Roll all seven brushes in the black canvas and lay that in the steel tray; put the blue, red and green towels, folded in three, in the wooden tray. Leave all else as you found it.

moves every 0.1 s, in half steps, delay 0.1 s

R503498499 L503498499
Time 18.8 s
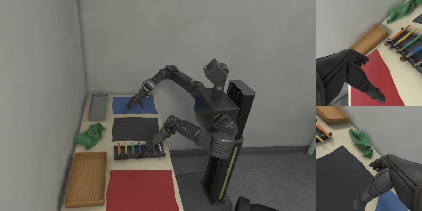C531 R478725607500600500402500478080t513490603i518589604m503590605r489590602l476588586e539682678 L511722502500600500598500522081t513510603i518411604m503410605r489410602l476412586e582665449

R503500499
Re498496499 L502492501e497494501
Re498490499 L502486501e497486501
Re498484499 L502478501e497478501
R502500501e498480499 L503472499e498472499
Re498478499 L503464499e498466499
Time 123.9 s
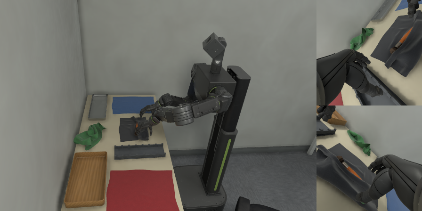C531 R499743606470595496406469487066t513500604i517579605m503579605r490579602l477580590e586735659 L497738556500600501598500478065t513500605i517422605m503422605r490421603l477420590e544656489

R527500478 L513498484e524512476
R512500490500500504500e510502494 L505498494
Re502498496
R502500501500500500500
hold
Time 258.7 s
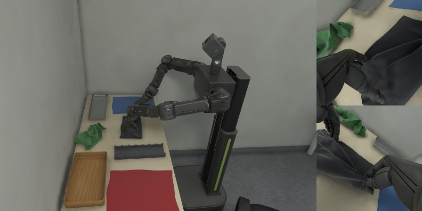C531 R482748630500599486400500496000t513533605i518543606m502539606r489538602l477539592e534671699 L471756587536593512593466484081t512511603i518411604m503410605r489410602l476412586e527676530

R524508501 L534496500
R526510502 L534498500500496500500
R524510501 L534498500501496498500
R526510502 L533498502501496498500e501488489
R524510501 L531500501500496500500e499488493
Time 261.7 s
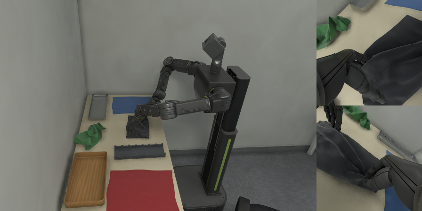C531 R496756632500599486400500497006t513531604i517550606m503550605r489551603l476552592e539675702 L483755588535592514593466490081t512511603i518411604m503410605r489410602l476412586e527671524

Rt500494500i500503499l501504499
Rt500499500m500501500
Ri500499500
Rl500501500
hold
hold
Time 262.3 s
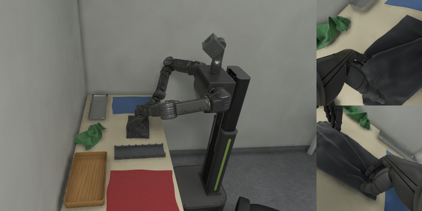C531 R496756632500599486400500496020t513523604i518556605m503556605r490556602l477557591e539675702 L483755588535592514593466490081t512511603i518411604m503410605r489410602l476412586e527671524

R503484499t500498500i500502500m500502500r500502500l500502500 L499486497t500489501i500505501m500506500r500506500l500504502
R500470500 L496474498t500483501i500511501m500512500r500511500l500508504
R497456501 L492464498t500484501i500513501m500512500r500511500l500508504
R493452501 L492462498499498502500t500487500i500512500m500512500r500511500l500506503
R476460499500498500500 L487468500501494507500t500494500i500511500m500512500r500511500l501508502
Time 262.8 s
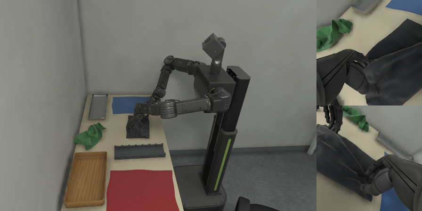C531 R495751632500599486400500496024t513521605i518557605m503558605r490558602l477559591e540674703 L482751588535593514593466490059t512495604i518423606m503422605r489421602l476420590e527670523

R458474498500496500500 L483476502501490512500t500495500i500509500m500511500r500511500l501510502
R445486498e477486483 L479486505500486513500t500497500i500504500m500505500r500505500l500507501
R440492498500496500500e471484478 L479490505500484513500t500497500m501500500r500506500l500507500
R438496497500494500500e473488479 L479494505501484516500t501488498i500506499m500502499r500502500l500503500
R438498497502494501500e472494476 L479494505501484516500t500498500i500502500m500501500
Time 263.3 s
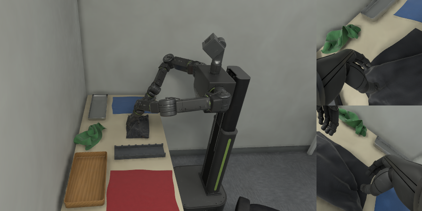C531 R485746632501599486400500494024t513521605i518558605m503558605r490558602l477559591e538670702 L477747589526595516597474499042t512487604i518433605m504432605r489434602l477432592e527667524

R438498497501494503500e471494473 L481494506501484516500t501490499i500507499m500505500
R441500496e473496474 L481496506501484516500t500505501i500498500m500500501
R447502497500496500500 L481498506499486515500e500516513
R454504496500496500500 L482502504499486515500e501522512
R461508497 L484506505499486515500e500526513
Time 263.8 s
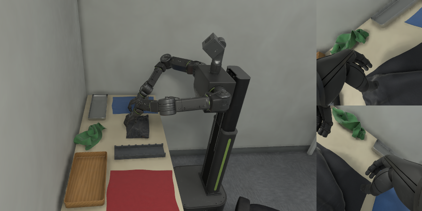C531 R471747632502599486401500490024t513521605i518558605m503558605r490558602l477559591e532668697 L471747591512598518598486510038t513485604i518435605m504434606r489434602l477432592e526667526

R466512496501496503500 L484510505499486515500e500522518
R470514498 L484510505497486514500e500518522
R472514497500496500500 L485510503498488512500e499516524
R475512496 L486510504498488512500
R480510496500498500500 L489508503499490511500
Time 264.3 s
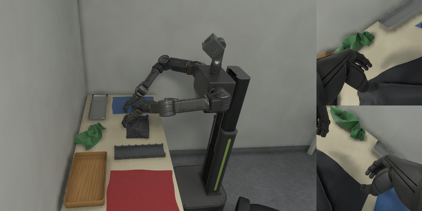C531 R464750631502599486401500487024t513521605i518558605m503558605r490558602l477559591e528669692 L467749592500598518598496521040t513487604i518434605m504434606r489434602l477432592e526671530

R488506498
L498500499
R501498498
L503498499
hold
L504500497t500497500i500503500m500503499r500503500l500502500
R504500500 L507500488500504500500t500495500i500505500m500505499r500505500l500504500
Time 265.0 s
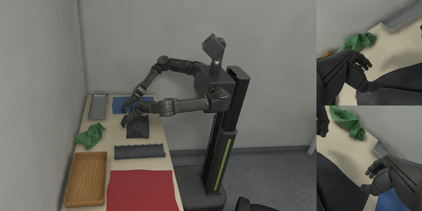C531 R461751631502599486401500486024t513521605i518558605m503558605r490558602l477559591e526670690 L465750592496598517597500524040t513487604i518434605m504434606r489434602l477432592e526673532

R510504503500502500500 L510500476500510500500t500497500i500501500m500501500l500504500
R514506503 L515500463500514500500t501488498i500505500m500503500l500503500
R518506505500504500500 L519500456500518500500t500498500i500501500m499500500
R518508505502504501500 L521500452502520501500t501489497i500507499m500504499e513504437
R519508508502504501500 L520500449500520500500t499504501i500499500m500501500e518510435
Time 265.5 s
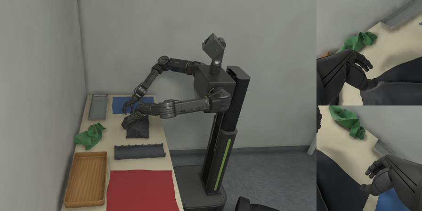C531 R463752632502599486401500487024t513521605i518558605m503558605r490558602l477559591e527671691 L467750587497598517599500517026t513478604i518440605m503438605r489439602l477437592e527672525

R518510505500504500500 L519502451500520500500t499505501e517504441
R518510505500504500500 L518506453500518500500i500497501e517500450
R514516503500504500500 L517516464500514500500e510500469
R510518503 L513522475500510500500e507506483
R508522502 L507526488e505514496
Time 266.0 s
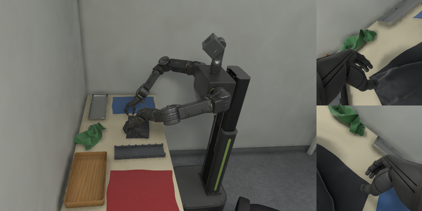C531 R466755633501599486400500491024t513521605i518558605m503558605r490558602l477559591e529672693 L471752577499598517600500502030t512482605i518439606m503439605r489439602l477437592e530673513

R504520500 L504524493
R503518499 L504522497
R503518499 L504522497
R504518500 L504522497
R504516500 L504520497
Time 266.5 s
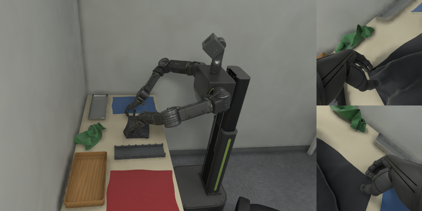C531 R467760633501599486400500491024t513521605i518558605m503558605r490558602l477559591e529675692 L472757576500598517600500500030t512482605i518439606m503439605r489439602l477437592e531676513

R503510499 L504514497
hold
hold
hold
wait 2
Rt500506500i500496500m500497501r500495500l500495500 Lt500494500i500506500m500504500r500506500l500505500
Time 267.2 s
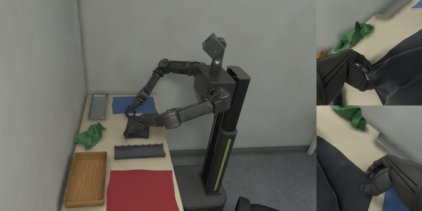C531 R467761633501599486400500491024t513521605i518558605m503557604r490558602l477559591e529677691 L472760575500598517600500500030t512482605i518439606m503439605r489439602l477437592e532678513

hold
Ri500496500m500497501r500495500l500495500 Li500506500m500505500r500506500l500505500
Rt500505500i500496500m500497501r500495500l500495500 Lt500495500i500507500m500505500r500506500l500505500
Rt500505500i500496500m500497501r500495500l500495500 Li500506500m500505500r500506500l500505500
Ri500496500m500497501r500495500l500495500 Lt500496500i500507499m500505500r500506500l500505500
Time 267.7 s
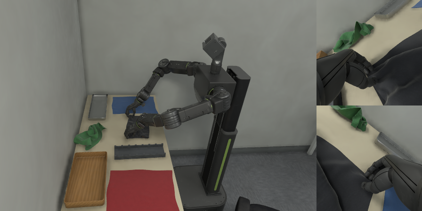C531 R467761633501599486400500491012t513527605i518552605m504551604r490551602l476552592e529677691 L472760575500598517600500500015t513475605i518448606m503446605r489448603l477444592e532678513

Rt500505500i500496500m500497501r500495500l501495500 Lt500495500i500507499m500505500r500506500l500506500
Rt499505500i500496500m500497501r500495500l501495500 Lt500495500i500506500m500505500r500506500l500506500
Rt499505500i500495500m500497501r500495500l500495500 Lt500495500i500505500m500505500r500506499l500506500
Rt499506500i500495500m500497501r500495500l500495500 Lt500495500i500505499m500505500r500506499l500506500
Rt500507500i500495500m500496501r500495500l500495500 Lt500495500i500505499m500505500r500506500l500506500
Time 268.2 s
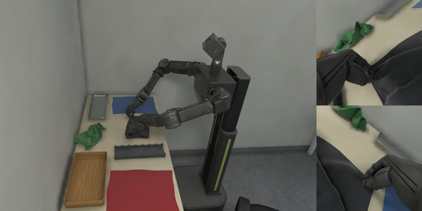C531 R467761633501599486400500491000t513533605i518546606m504545605r490543602l477544592e529677691 L472760575500598517600500500001t513468605i518457606m503453605r489457602l476453592e532678513

Rt500508499i500494499m500496501r500495500 Lt500494500i500505499m500505500l501506500
Rt500504498i500493498m500495500r500497500 Lt500492499m500505500
Rt500513496i499493498m500499499 Lt500492499m500506500
Rt502527490i498487495m500496498 Lt502483494i499506497m500505497
Rt504538482i497482492m500493496 Lt504469487i498513494m501509495
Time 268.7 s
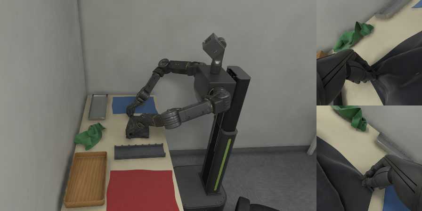C531 R467761633501599486400500491000t513533606i518544606m504542605r489538602l477540592e529676691 L472760575500598517600500500000t512467606i518461605m503458607r489462602l477460592e532678513

Rt505540479i497480490 Lt506461479i497517490m502512493
Rm501492496
Lt507466481
hold
Li497516491
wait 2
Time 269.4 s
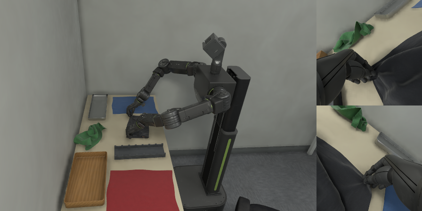C531 R467761633501599486400500491000t512538605i519543606m502542604r489538602l477540592e529677691 L472760575500598517600500500000t511454602i518461604m502461606r489462602l477460592e532678513

Lt506474484i497517491
Lm502508495
L500500500
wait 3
L506490501
L512480502
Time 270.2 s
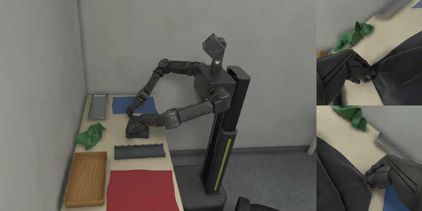C531 R467761633501599486400500491000t512538605i519543606m502542604r489538602l477540592e529677691 L472760575500598517600500500000t512453602i519460605m504461605r489462602l477460592e532678513

L517472502
L521472502t505475484
L528476503
L530482502e502486488
L534488504e504492488
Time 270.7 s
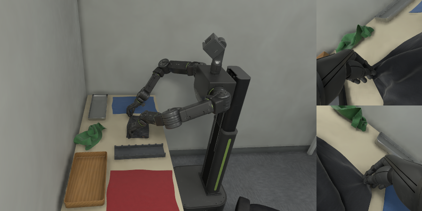C531 R467761633501599486400500491000t512538605i519543606m502542604r489538602l477540592e529677691 L476755576500598517600500500000t512453602i519460605m504461605r489462602l477460592e532676510

L536494505t500510502i499499500m499497500r500496500l500496500e503494490
L537498506
L537502503501500503500i500499500
L532504503500500504500t501499499i500504499m500501500
L529506501500500509500t500499499i500503500m500501500
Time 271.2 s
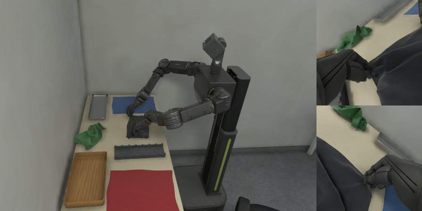C531 R467761633501599486400500491000t512538605i519543606m502542604r489538602l477540592e529677691 L483754577499598517600501500000t512455602i518460605m503460605r489459602l477457592e533675508

L526508502500500509500t499505501i500499501m500499501
L523508503502500510500t499508502i500498501m499498501
L521508502500500509500t498507501i501498501
L519506503500500509500t498506501
Lt498505500
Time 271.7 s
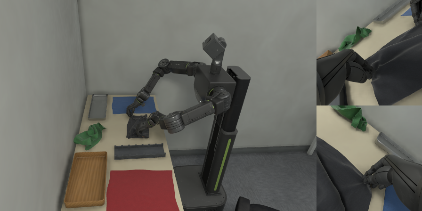C531 R467761633501599486400500491000t512538605i519543606m502542604r489538602l477540592e529677691 L488755578493598518600508500000t512457601i519460605m503460605r489458602l477456592e535679506

L506502501500500504500t498504500m500498500
Lt498503500i501498500m500499500
Li502498501
Lt497503501
L500498500t497504501
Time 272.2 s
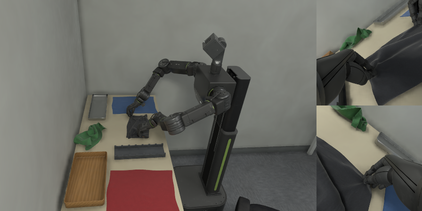C531 R467761633501599486400500491000t512538605i519543606m502542604r489538602l477540592e529677691 L490756578489598517599511500000t512457599i520461604m503460605r489458602l477456592e536681505

L496486498501500498500t497509501i502495501m499495501r500496500l499496500
L489472499501498498500t497517503i501487503m500487502r500492500l499493500e493474501
L477462497499498497500t496523503i502482504m500484502r500484501l500488500
L462462496500498496500t498518502i500485502m501487500r500488500
L444474495500498496500t501509501m501492499r500492499l500493500
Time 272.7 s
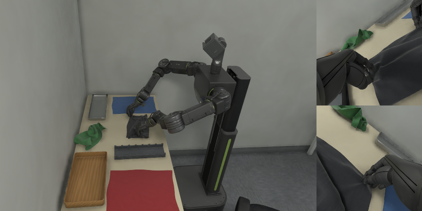C531 R467761633501599486400500491000t512538605i519543606m502542604r489538602l477540592e529677691 L488752578490598517600510501010t509471602i523448608m502450606r489450603l476449592e535677505

L431488493i499498499l500495500
L422498493501498498500i498500498r500499500e484490530
L421504492499498497500t501500501i498501498
L422506493499498497500t501499501i498500499
L427510493501498498500t502499501i498500499
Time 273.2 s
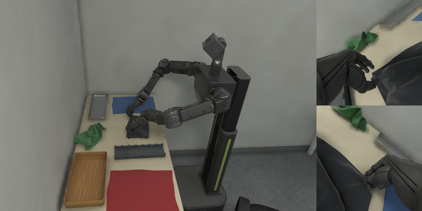C531 R467761633501599486400500491000t512538605i519543606m502542604r489538602l477540592e529677691 L473750576493598517600507502026t510480603i521442606m503442605r489442602l477441592e532673510

L445518494m500501500
L463528494500498500500
L481534497t501500501i499500500
L492534498
L498532499e497520519
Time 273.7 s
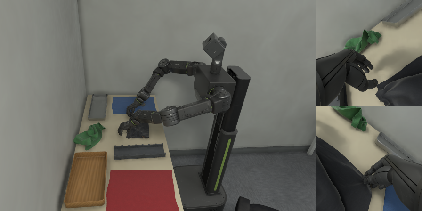C531 R467761633501599486400500491000t512538605i519543606m502542604r489538602l477540592e529676691 L461755575494598517600505503025t512479604i518442605m503443605r489442602l477441592e530677517

L501530498
L506522501
L514514503
L521508502
L524504501
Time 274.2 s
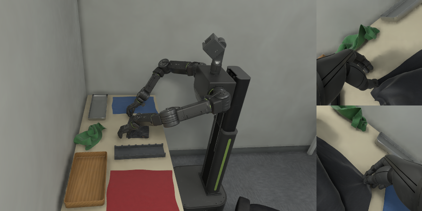C531 R467761633501599486400500491000t512538605i519543606m502542604r489538602l477540592e529677691 L462760575494598517600505504025t513479605i518442606m503443605r489442602l477441592e530680519

L526500502
L524500501
L524500501
L524500501
hold
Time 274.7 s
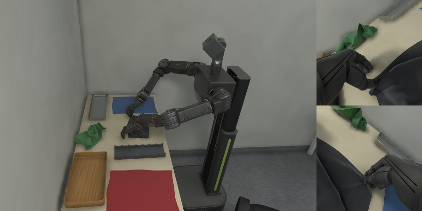C531 R467761633501599486400500491000t512538605i519543606m502542604r489538602l477540592e529677691 L467761576494598517600506504024t513479605i518442606m503443605r489442602l477441592e531681516

hold
hold
hold
L495502497
L488504498
L479504498
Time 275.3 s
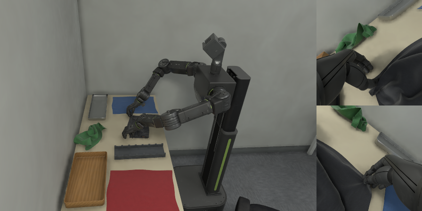C531 R467761633501599486400500491000t512538605i519543606m502542604r489538602l477540592e529677691 L468761576494598517600505504024t513479605i518442606m503443605r489442602l477441592e532681515

L472504497
L471504496e492498523
L469504495t499499500
L471502496
L475500496
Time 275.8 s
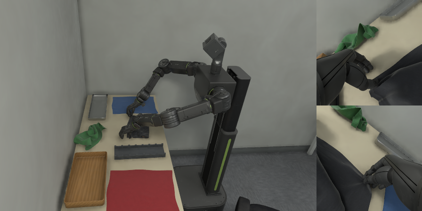C531 R467761633501599486400500491000t512538605i519543606m502542604r489538602l477540592e529677691 L463761575495598517600505504025t513480605i518442606m503443605r489442602l477441592e530681519

L486496497
L496492498
L509492500t498498499
L519494503t500499500
L524496501t501500500
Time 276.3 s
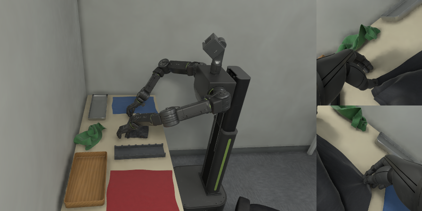C531 R467761633501599486400500491000t512538605i519543606m502542604r489538602l477540592e529677691 L460760575494598517600505504024t512479604i518442606m503443605r489442602l477441592e530680520

L526498502t501501500
L526500502
L524500501
L524500501
L521500502
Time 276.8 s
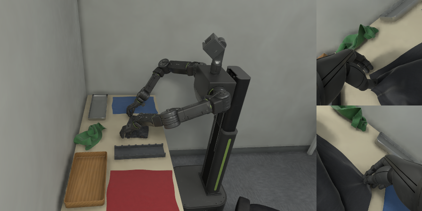C531 R467761633501599486400500491000t512538605i519543606m502542604r489538602l477540592e529677691 L465760575494598517600505504024t513479604i518442606m503443605r489442602l477441592e531680516

L515500501
L509500500
Le499496502
hold
hold
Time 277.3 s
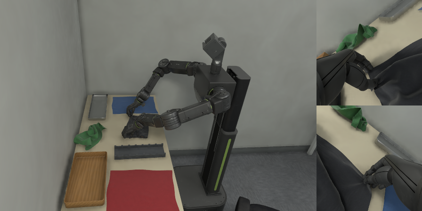C531 R467761633501599486400500491000t512538605i519543606m502542604r489538602l477540592e529677691 L468760576494598517600505504024t513479604i518442606m503443605r489442602l477441592e532681515

hold
L508498502t500499500i500502500m500501500r500501500l500501500
L517500502t500496499i500504499r500506500l500506500
L523500503t500499500i500501500r500501500l500501500
L525500504t500495499i500503499m500501499r500505500l500504500
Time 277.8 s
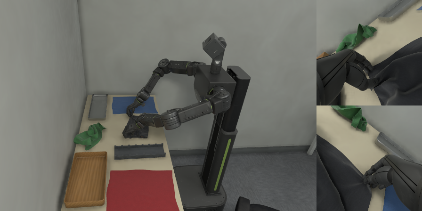C531 R467761633501599486400500491000t512538605i519543606m502542604r489538602l477540592e529676691 L470760576494598517600505504020t513477604i518445605m503443605r489445602l477444592e532680515

L526500507t500501501i500499500m500501500r500498500l500498499
L526500507
L525500504m500500501
L521500502e499496497
L512498502499498497500
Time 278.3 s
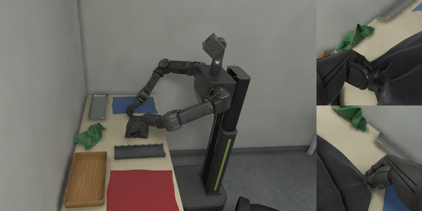C531 R467761633501599486400500491000t512538605i519543606m502542604r489538602l477540592e529676691 L475760577494598517600506504021t513477605i518444605m503444605r489444602l477442591e533681513

L505496503497496494500
L499494502497496494500
L496494500497496494500
L489496499497498494500
L483498498497498496500
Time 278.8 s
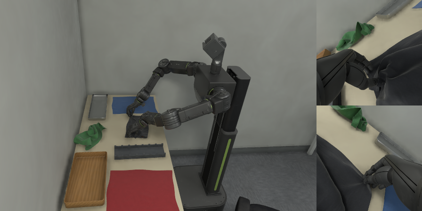C531 R467761633501599486400500491000t512538605i519543606m502542604r489538602l477540592e529677691 L475759578497599515600502506021t513478605i518444605m503444606r489443602l476442591e532679514

L474498498499498497500
L470500498
L466500496
L468500497
L477504497
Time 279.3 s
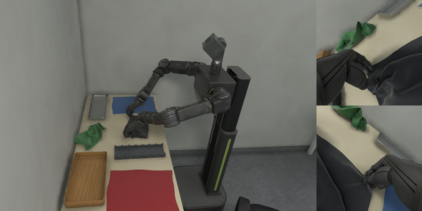C531 R467761633501599486400500491000t512538605i519543606m502542604r489538602l477540592e529677691 L469760577499599514600500507021t513478605i518444605m503444606r489443602l476442591e530679517

L488510498
hold
hold
hold
hold
L498502499
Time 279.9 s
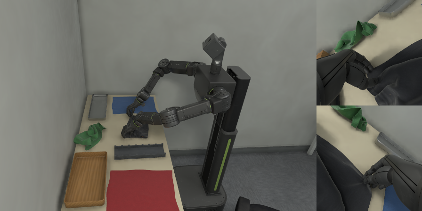C531 R467761633501599486400500491000t512538605i519543606m502542604r489538602l477540592e529677691 L467761577499599514600500507021t513478605i518444605m503444606r489443602l476442591e530680519

L496504498
L496506498
L498508499m500498500
hold
Lt499499499
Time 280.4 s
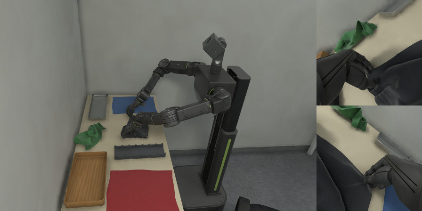C531 R467761633501599486400500491000t512538605i519543606m502542604r489538602l477540592e529677691 L466761577499599514600500507021t513478605i518444605m503445605r489443602l476442591e530680520

hold
Lm500497501
Lt500498500
Lt500495499i500502500m500499501r500504500l500504500
Lt501485496i500507498m500502500r500505500l500505500
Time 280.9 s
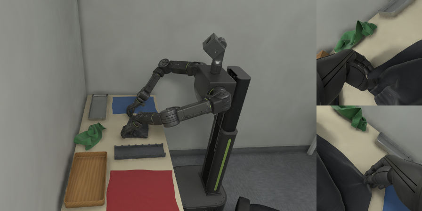C531 R467761633501599486400500491000t512538605i519543606m502542604r489538602l477540592e529677691 L466761577499599514600500507021t513478604i518444605m504445604r489444602l476442591e530681520

Lt502476491i499512496m500505498
Lt503476490i499513496m500506498r500503500l501503500
Lt502485493m500506498r500503500
Lt502491496i500508497r500504500l500503500
Lt502491496i500510496m500504500r500504500l500503500
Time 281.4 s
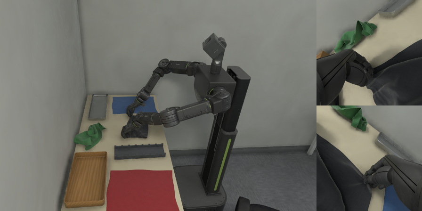C531 R467761633501599486400500491000t512538605i519543606m502542604r489538602l477540592e529677691 L466762577499599514600500507000t514457598i517452603m504452602r489449602l477448591e530681520

Lt502491496i500511496l500503500
Lt502490495m500503500r500503501l500503500
Lt502489495i499512496m500504499r500503501l500503500
hold
Lt502489494i499513495r500502500l500502500
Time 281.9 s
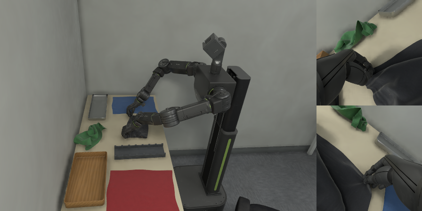C531 R467761633501599486400500491000t512538605i519543606m502542604r489538602l477540592e529677691 L466762577499599514600500507000t513456599i518453604m503455603r489455602l477453591e530681520

Lt502488494i499513495m501504499r500502500l500502500
R501500498 L501500498500500500500i498513495
Lt503487494m500504499
Lt503487493i498513495m500504499r500501501l500501500
Lt503486492i499515494m500504498l500501500
Lt503486492m500505498r500501501l500502500
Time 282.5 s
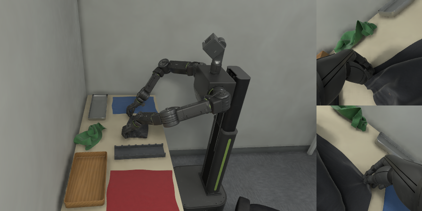C531 R467761633501599486400500491000t512538605i519543606m502542605r489538602l477540592e529677691 L466762577499599514600500507000t513456600i519454605m504456603r490458602l477455591e530681520

L503500499r500501500
R502500501 Lt503486492
L503496499t503486492m501505498r500501500l500501500
L503488499
L503478499
L503474499
